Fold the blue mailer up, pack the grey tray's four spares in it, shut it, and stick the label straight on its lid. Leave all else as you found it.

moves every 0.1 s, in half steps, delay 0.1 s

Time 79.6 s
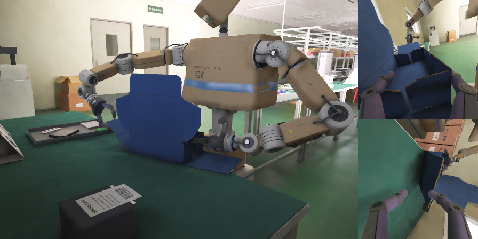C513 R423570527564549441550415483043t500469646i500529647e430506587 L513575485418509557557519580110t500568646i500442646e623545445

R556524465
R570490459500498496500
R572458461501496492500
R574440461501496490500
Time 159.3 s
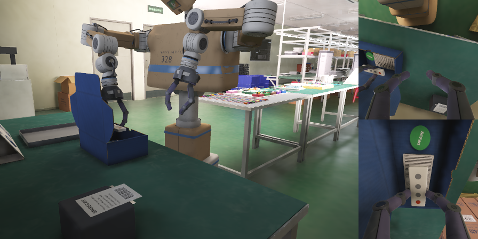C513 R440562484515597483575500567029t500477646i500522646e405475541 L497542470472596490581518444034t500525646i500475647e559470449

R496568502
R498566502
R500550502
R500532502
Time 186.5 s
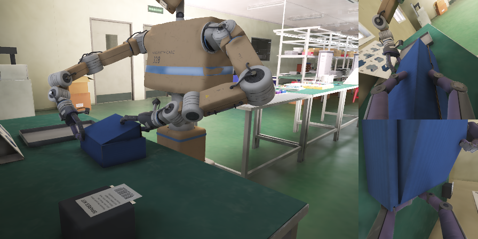C513 R407574485557560444536420451000t500491645i500507645e393506569 L453563487424532557564553555043t500529646i500470646e557518435

L507498507495500493500i500515497
L511500511490502487500t500493498i500512497
L514508512498502482500t500496499i500508498e487486490
L514516512510502479500t500498500i500505499
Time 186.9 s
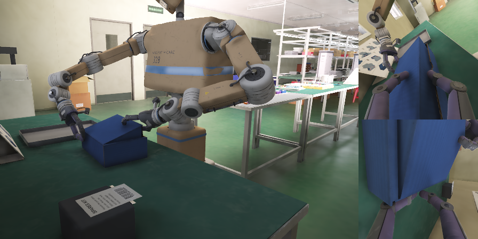C513 R407574485557560444536420451003t500490646i500510646e393506569 L454563488426539556567552553037t500527645i500473646e557517435

L511524511514500480500t500499500i500503500
L509526509510500485500t500500501i500502500
L509528507508502487500
L507532505507500489500t500505501i500501500
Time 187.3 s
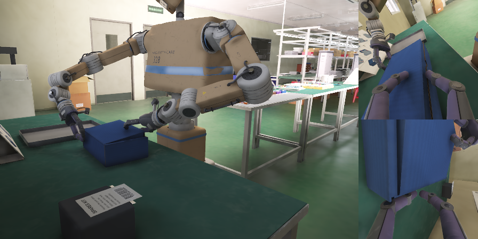C513 R407574485557560444536420451003t500490646i500510646e393506569 L456567490431542559573539556034t500522644i500471646e555516434

L502524502503500494500t500503501i500504500
Lt500503500i500501500
hold
hold
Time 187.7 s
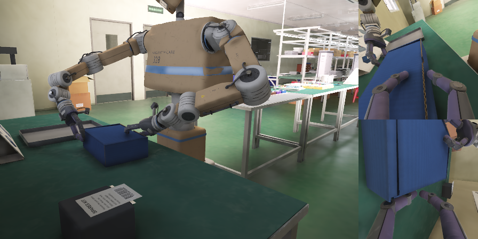C513 R407574485557560444536420451003t500490646i500510646e393506569 L457571490433543561574535557040t500527646i500471647e554518435

R483490506495510505500 L502486502t500502500i500501500
R465480510493518509500e475504559 L502468502t500501500i500501500
R464452518495516507500 L498442504
R476426521496506502500 L500426500
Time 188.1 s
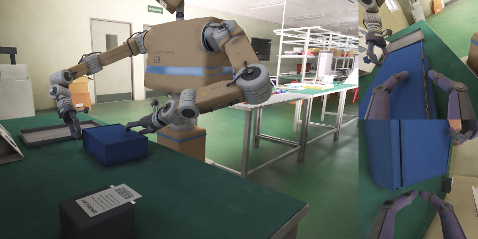C513 R402572486550560438535420451003t500490646i500510646e391507575 L457567490433544560574535557041t500529646i500471647e555517434

R482410520 L506428481494498499500
R488414520 L511442458488494497500
R493442513 L519470427479488496500
L526498402473484497500
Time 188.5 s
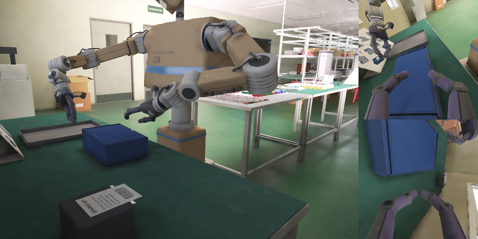C513 R398555489549560437535420451003t500490646i500510646e385500584 L458555484432548556573537557041t500529646i500471647e558509431

R502494502 L531514388469484496500
L532518383467482494500
L531516388467482494500
L532516385465482494500e530466500
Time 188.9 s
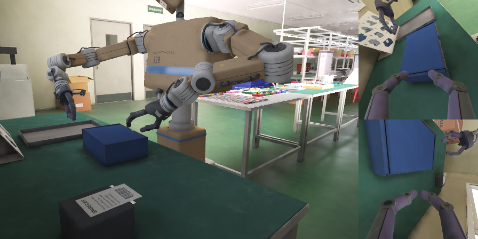C513 R398554490550560437535420451003t500490646i500510646e385499585 L464558460428560535568547557041t500529646i500471647e567501430

L531516388465482496500
L531516388465482496500
L531516388467482494500
L529516388467482494500
